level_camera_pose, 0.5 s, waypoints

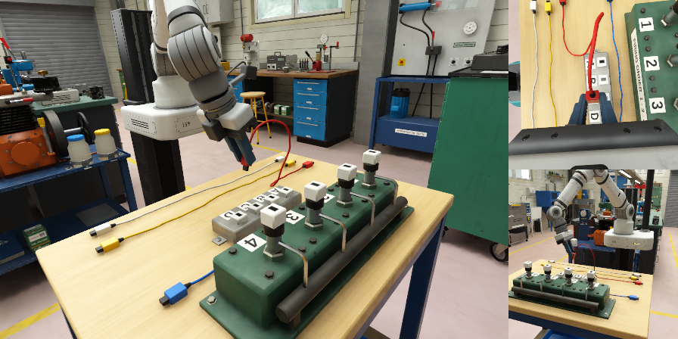R -29 206 580, 30 91 29, 71 -1 -71, 20. Base. Camera 357, -2 38 93, 100 5 0
R493552395530591529571499429020 B500500500

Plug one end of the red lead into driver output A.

R511563404547575546571500429000 B500500501
